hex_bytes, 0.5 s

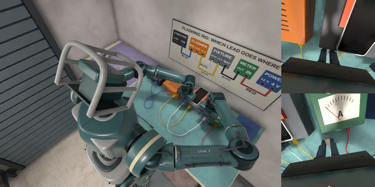R 342 840 443, -1 100 1, 68 1 -74, 15. L 240 863 579, -1 100 -2, 68 -1 -73, 11. Base. Camera 904, -5 79 61, 100 6 0

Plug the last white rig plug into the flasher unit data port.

800800800800800800FFF83D809801800800800FFF800800800
